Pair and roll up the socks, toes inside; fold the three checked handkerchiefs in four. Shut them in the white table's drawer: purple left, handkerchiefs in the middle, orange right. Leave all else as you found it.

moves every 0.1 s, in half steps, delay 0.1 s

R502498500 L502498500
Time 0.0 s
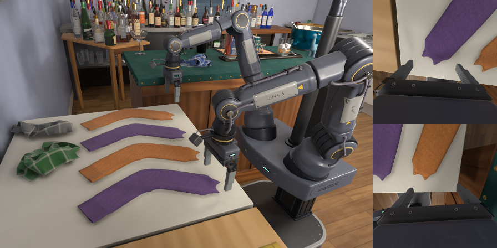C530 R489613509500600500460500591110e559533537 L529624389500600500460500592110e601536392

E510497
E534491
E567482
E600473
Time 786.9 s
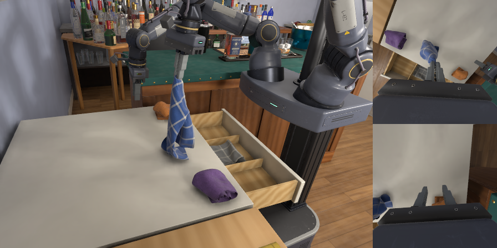C530 R452603483492600497469500595037e509516537 L497557427485599499424489564002e580481408

R492496516501504503500 L503438542507472505500
R492496514499504502500 L501438543506472507500
R494496515500504500500 L503440544507470505500
R495496513500504500500e497510507 L502440546507470505500
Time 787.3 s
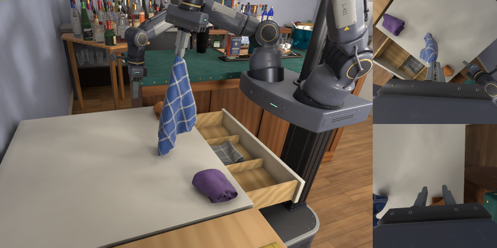C530 R450603486491600497472500596037e509516538 L497544437481598500412483545002e583477414

R496496511500504500500 L502440546507472505500
R497496507500504500500 L501440548506472507500
R498496506500504500500 L502442546508472507500
R499498504500504500500 L504458536507478505500
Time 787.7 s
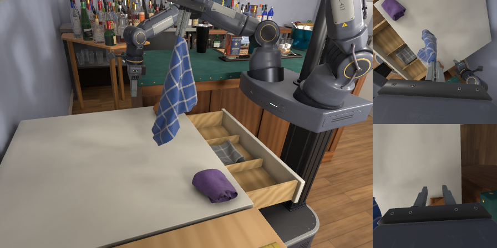C530 R449602488492600498474500597037e509517539 L497531447477597500406478524002e584474421

L503472525504484501500
R502498501 L502484511502492501500
hold
hold
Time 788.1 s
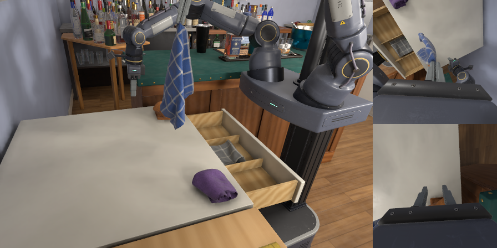C530 R448602489492600498476500597037e509517539 L497526452476597500404476514002e584474423

hold
R503498499
hold
R503498497
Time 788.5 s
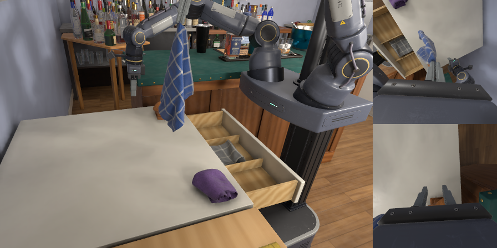C530 R448602489492600498476500597037e509517539 L497526452476597501404476514002e584474423

hold
hold
L503500499
hold
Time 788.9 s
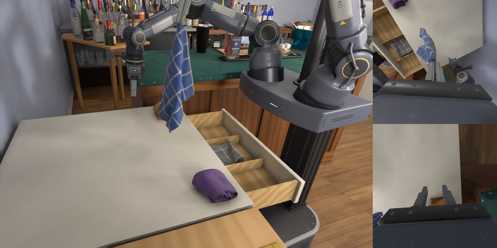C530 R449602489492600498476500597037e509517539 L497526452476597501404476514002e584474423

hold
hold
hold
hold
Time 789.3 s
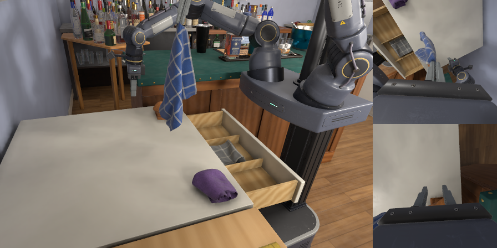C530 R449602489492600498476500597037e509517539 L497526451476597501404476514002e584474423

hold
hold
hold
hold
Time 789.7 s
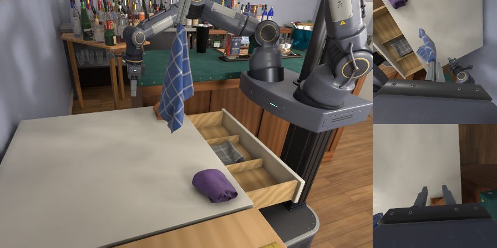C530 R449602489492600498476500597037e509517539 L497526451476597501404476514002e584474423

hold
hold
hold
hold
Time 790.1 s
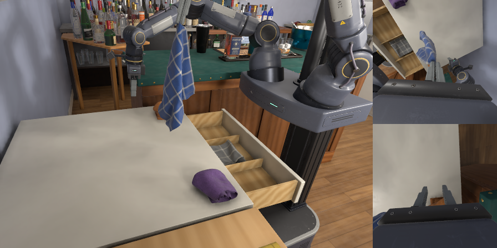C530 R449602489492600498476500597037e509517539 L497526451476597501404476514002e584474423

hold
hold
hold
hold
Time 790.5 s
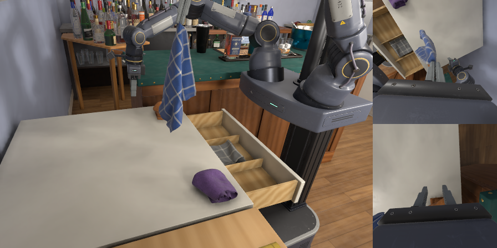C530 R449602489492600498476500597037e509517539 L497526451476597501404476514002e584474423

hold
hold
hold
hold
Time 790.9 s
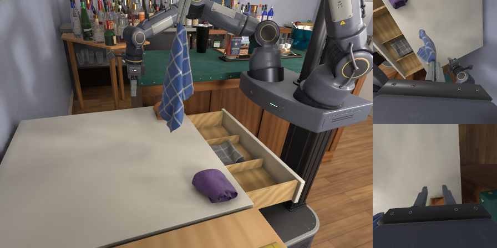C530 R449602489492600498476500597037e509517539 L497526451476597501404476514002e584474423

hold
hold
hold
hold
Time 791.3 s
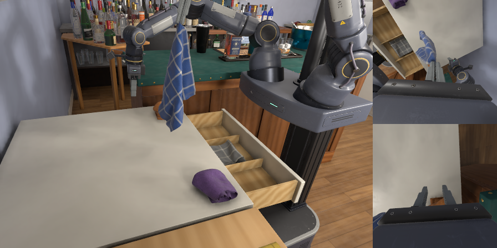C530 R449602489492600498476500597037e509517539 L497526451476597501404476514002e584474423

hold
hold
hold
hold
